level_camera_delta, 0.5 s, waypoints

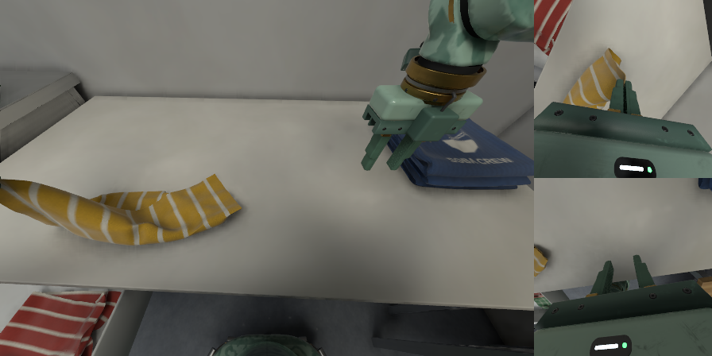R 200 221 222, 0 100 -2, 100 0 1, 36. L -443 217 174, -24 90 37, -33 -43 84, 2. Base. Head 0 50. Camera 1196, 0 77 64, 100 0 0

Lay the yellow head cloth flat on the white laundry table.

R500500500 L531500532500509499501 B500500540 E499500
